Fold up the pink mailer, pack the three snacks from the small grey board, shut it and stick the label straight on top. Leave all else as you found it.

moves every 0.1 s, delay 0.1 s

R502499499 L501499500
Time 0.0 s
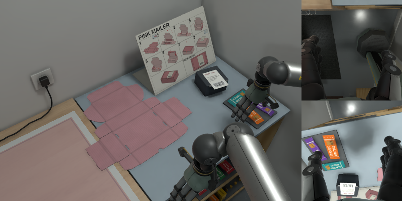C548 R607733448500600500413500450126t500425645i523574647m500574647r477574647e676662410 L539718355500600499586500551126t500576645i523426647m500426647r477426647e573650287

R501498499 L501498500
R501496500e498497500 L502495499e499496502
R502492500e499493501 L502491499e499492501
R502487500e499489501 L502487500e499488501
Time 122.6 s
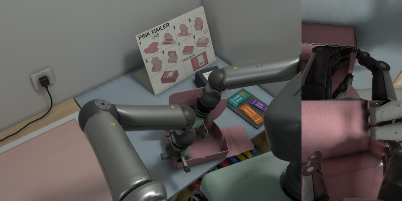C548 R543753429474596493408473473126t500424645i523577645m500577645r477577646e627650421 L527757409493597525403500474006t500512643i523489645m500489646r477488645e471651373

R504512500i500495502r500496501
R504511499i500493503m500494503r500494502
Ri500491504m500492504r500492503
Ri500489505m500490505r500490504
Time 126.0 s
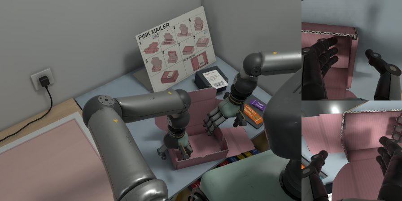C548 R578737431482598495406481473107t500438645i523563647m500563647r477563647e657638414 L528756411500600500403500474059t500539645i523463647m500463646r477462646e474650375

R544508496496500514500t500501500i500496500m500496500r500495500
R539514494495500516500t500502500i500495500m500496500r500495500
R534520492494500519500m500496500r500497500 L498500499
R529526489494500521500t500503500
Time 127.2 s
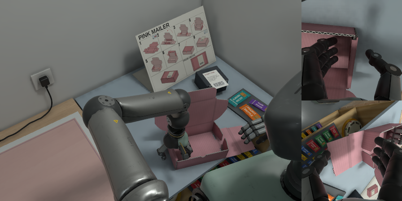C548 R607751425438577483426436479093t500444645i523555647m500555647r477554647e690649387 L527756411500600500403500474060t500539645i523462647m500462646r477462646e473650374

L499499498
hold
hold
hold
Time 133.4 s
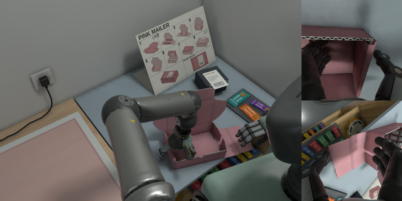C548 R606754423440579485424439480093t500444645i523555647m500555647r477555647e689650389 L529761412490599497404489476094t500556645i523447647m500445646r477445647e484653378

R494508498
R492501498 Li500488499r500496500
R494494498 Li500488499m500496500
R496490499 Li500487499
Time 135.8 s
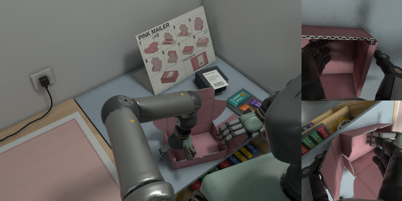C548 R585745420441579485423439480092t500445645i523555647m500555647r477555647e683649396 L529761412490599498403490476093t500557645i523447646m500446646r477445646e484653378

R526506515503500489500t500499500 Li500500501
R521504513503500489500t500498500
R512502507502500493500 Li500499501m500487499r500498500
Li500498501r500504501
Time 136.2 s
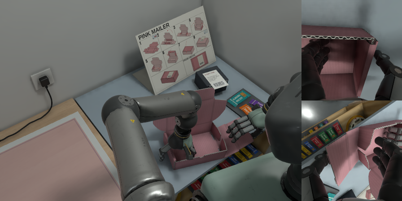C548 R597748426453587488415451478092t500445645i523555647m500555647r477555647e684647395 L529761412490599497403490476093t500557645i523447646m500446646r477438646e484653378

Lr500506501
R499499500 Li500497501m500486499r500506501
Lr500506501
Li500496501r500506501
R499500500 Li500495501
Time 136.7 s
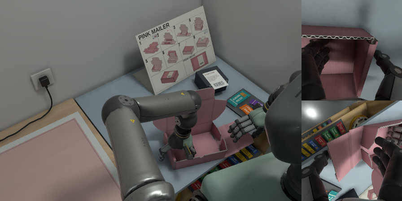C548 R598748427455589489414453478093t500444645i523555647m500555647r477555647e684647395 L529761412490599497403490476093t500557645i523447647m500446647r477442646e484653378

Lr500505500
R499500500 Li500494500m500486498r500504500
Lr500502500
Li500493500r500499500
R499499500t500501500r500499500 Lr500498500
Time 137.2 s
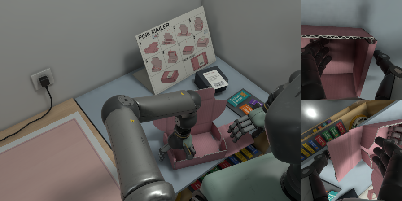C548 R598748427455589489414453478094t500444645i523555647m500555647r477555647e684647396 L529761412490599497403490476095t500557645i523447647m500444647r477447647e484653378

R498496500498500504500 Li500493500
R495492499497500510500t500506500i500497500m500497500r500497500 Lr500498500
R494489498497500511500t500514500i500493500m500493500r500493500 Li500492500m500491499r500497500
R492486498498500508500t500522500i500489501m500489501r500489501 Li500491499m500504500
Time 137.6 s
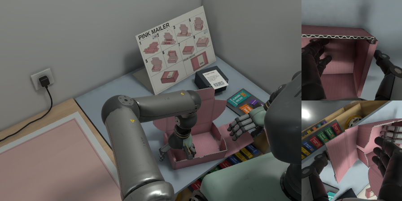C548 R596746427447584486419445479090t500446645i523553647m500553647r477553647e685647394 L529761412491599497403490476106t500557645i523448647m500433645r477448647e484653378

R489484497499500505500t500521499i500490500m500490500r500490500e501494500 Li500489499m500511501r500495500
R487484497499500504500t500519498i500491500m500491500r500491500e500495502 Lm500511501r500494500
R486485496t500509499i500497500m500497500r500497500 Li500488499m500507501r500494500
R485486495t500505499i500499500m500499500r500499500 Lr500494500
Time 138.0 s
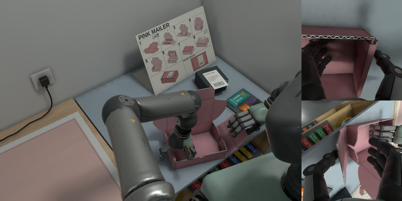C548 R592739425441579485423439480057t500467644i523542647m500542647r477541647e686646393 L529761412490599497403490476097t500557645i523447646m500442646r477447646e485653378

R482486495t500501500 Li500488499r500493500
R481488495t500497500i500497500m500497500r500498500 Li500487499
R479489494t500492501i500498500m500498500 Lm500502500
R478491494500500499500t500495501i500495500m500495500r500496500 Li500486499r500492500
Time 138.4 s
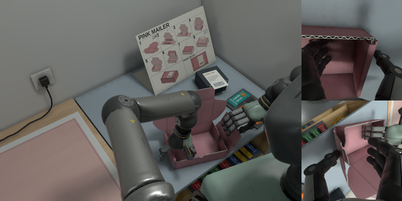C548 R584733424441579485423439480057t500466645i523541647m500541647r477540647e685645394 L529761412490599497403490476096t500557645i523447646m500443646r477447646e484653378

R478494494t500496501
R479497494500500499500t500499500i500499500m500499500r500499500 Lm500503500r500492500
R479499494501500498500i500497500m500497500r500497500 Li500486499m500503501r500491500
R480502494501500498500t500502499i500499499m500499499r500499499 Li500485499m500503501
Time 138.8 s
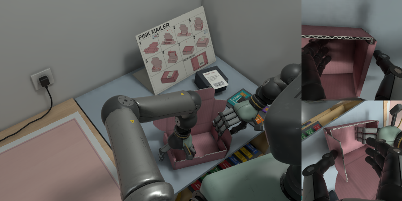C548 R575731421442580485422440480059t500461645i523537647m500537647r477538647e680645399 L529761412490599497403490476095t500557645i523446646m500444646r477446646e484653378

R481505495501500497500t500507499i500497499m500497499r500497499
R481508495501500496500e478497516
R481512495501500495500t500506499i500497500m500497500r500497500e475499516
R482515495502500494500t500506499i500497500m500497500r500497500e473504518 Li500485498r500491499
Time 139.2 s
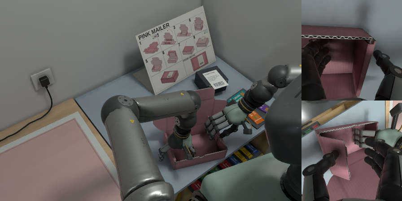C548 R567734419447584486419445479053t500464645i523535646m500535646r477535646e672644406 L529761412490599497403490476095t500557645i523445647m500444647r477445647e484653378

R484518496502500493500t500507499i500497500m500497500r500497500e472504516
R487520497502500492500t500508499i500496500m500496500r500497500
R492522498503500491500t500508500i500496500m500496500r500496500 Lr500491499
R497522499503500492500t500497501i500500501m500500501r500499500 Li500484498
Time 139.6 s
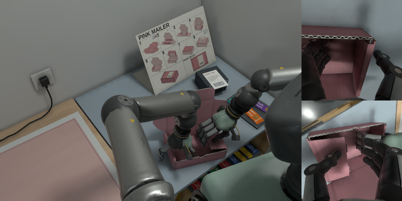C548 R560742418457590489413456478043t500471643i523531646m500531646r477532646e660645413 L529761412490599497403490476095t500557645i523445647m500444647r477444647e484653378

R502507501501501496500i500501500m500501500
R506487501499501502500t500493502i500501500m500501500
R513475503499500505500t500494502 Lm500503500
R520474504499500506500t500495501 Lr500494499
